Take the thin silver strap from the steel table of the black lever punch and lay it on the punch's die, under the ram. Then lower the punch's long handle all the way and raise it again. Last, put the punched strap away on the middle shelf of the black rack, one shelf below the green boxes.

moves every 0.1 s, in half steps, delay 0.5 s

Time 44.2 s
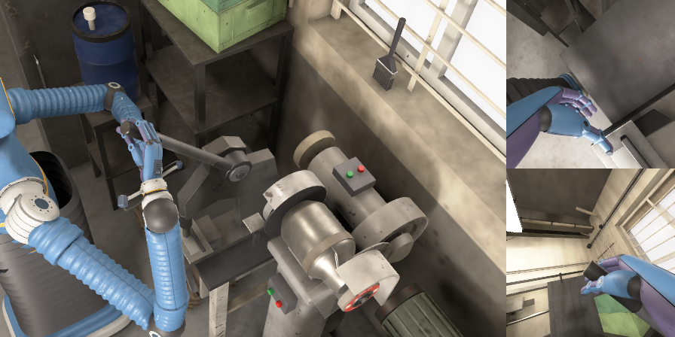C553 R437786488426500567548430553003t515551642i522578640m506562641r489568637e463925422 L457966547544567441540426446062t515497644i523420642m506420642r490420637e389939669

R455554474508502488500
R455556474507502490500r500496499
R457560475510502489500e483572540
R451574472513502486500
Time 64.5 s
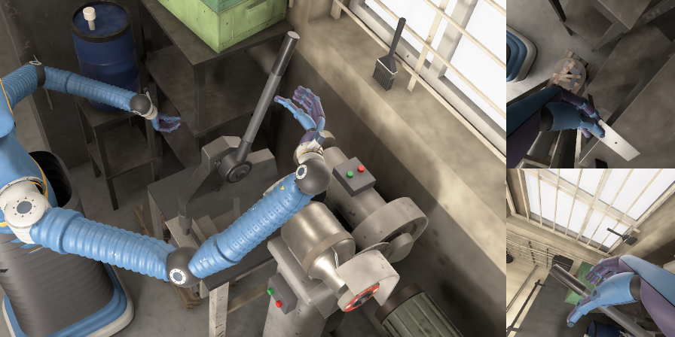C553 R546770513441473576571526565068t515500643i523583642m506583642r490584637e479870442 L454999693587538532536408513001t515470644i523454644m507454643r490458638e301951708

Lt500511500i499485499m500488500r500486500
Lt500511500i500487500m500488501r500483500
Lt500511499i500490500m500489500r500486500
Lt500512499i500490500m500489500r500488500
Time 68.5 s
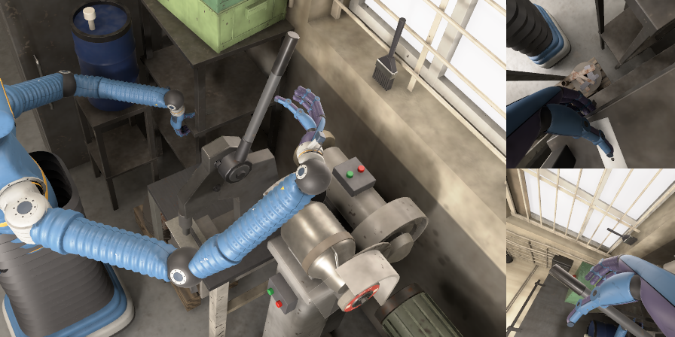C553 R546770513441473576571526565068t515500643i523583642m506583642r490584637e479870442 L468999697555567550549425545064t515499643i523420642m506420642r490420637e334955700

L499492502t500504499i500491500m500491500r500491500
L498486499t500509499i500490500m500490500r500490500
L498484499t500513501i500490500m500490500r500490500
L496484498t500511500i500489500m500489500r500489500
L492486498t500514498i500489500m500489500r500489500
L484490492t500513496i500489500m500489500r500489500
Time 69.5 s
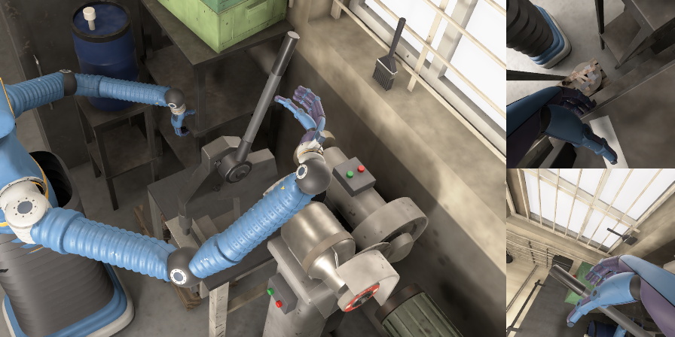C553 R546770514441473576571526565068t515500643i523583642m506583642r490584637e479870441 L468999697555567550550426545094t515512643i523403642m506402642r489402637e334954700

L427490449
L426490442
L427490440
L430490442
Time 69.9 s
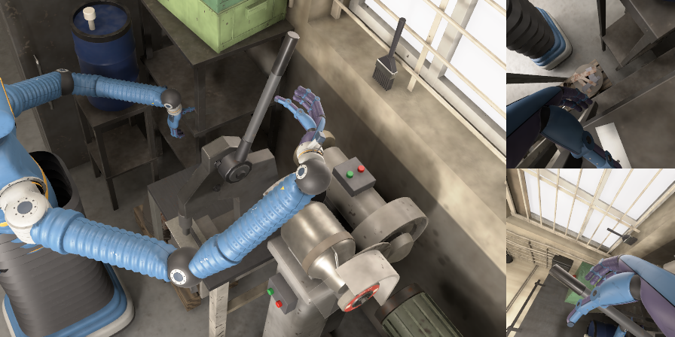C553 R546770514441473576571526565068t515500643i523583642m506583642r490584637e479870442 L461999693555567550550426545116t515526639i523390642m506390642r489389638e327955702

L438490450
L452492461
L467494475
L481496489
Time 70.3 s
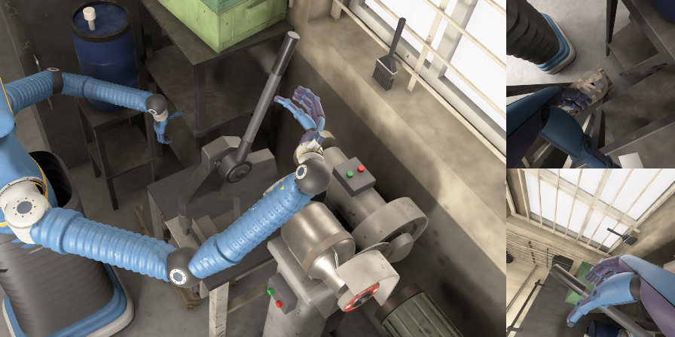C553 R546770513441473576571526565068t515500643i523583642m506583642r490584637e479870442 L446999682555567550550426545116t515527639i523389642m506389642r489389638e316956704

hold
hold
hold
hold
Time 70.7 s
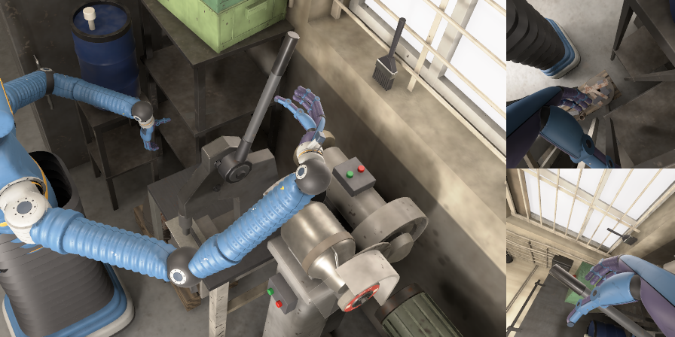C553 R546770513441473576571526565068t515500643i523583642m506583642r490584637e479870442 L435999672555567550550426545116t515527639i523389642m506389642r489389637e310957704

hold
hold
hold
hold
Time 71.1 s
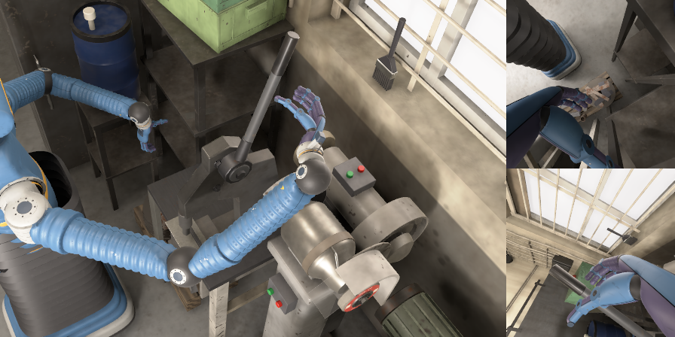C553 R546770514441473576571526565068t515500643i523583642m506583642r490584637e479870442 L434999671555567550550426545116t515527639i523389642m506389642r489389637e310957704

hold
hold
hold
hold
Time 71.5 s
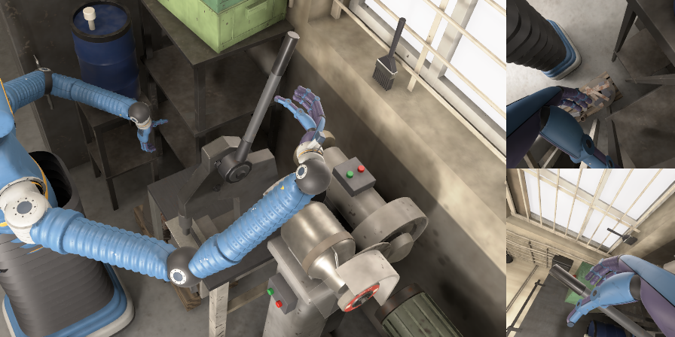C553 R546770514441473576571526565068t515500643i523583642m506583642r490584637e479870442 L434999671555567550550426545116t515527639i523389642m506389642r489389637e310957704

hold
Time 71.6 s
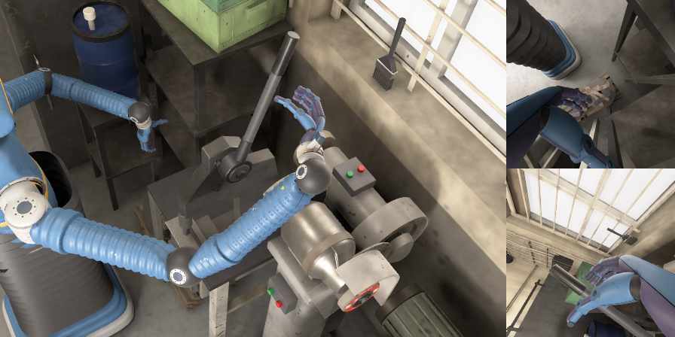C553 R546770514441473576571526565068t515500643i523583642m506583642r490584637e479870442 L434999671555567550550426545116t515527639i523389642m506389642r489389637e310957704

hold
hold
hold
hold
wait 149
done
